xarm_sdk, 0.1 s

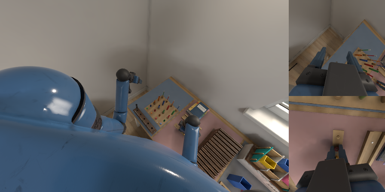R 377 -165 785, 0 0 -100, 98 -19 0, 15. L 511 301 1006, 56 0 -83, 12 -99 9, 70. Base. Camera 92 29 1595, 47 22 -86, 43 -90 0
right.set_servo_cartesian([377.4, -165.3, 785.2, 180.0, -0.2, 78.9])
right.set_gripper_position(137)
left.set_servo_cartesian([511.0, 300.8, 1005.8, 174.0, -33.7, 10.5])
left.set_gripper_position(633)
base.move(0.0, 0.0, 0.0)

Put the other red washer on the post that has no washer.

right.set_servo_cartesian([376.9, -165.6, 794.9, 179.9, -0.2, 78.9])
right.set_gripper_position(73)
base.move(0.0, 0.2, 0.0)
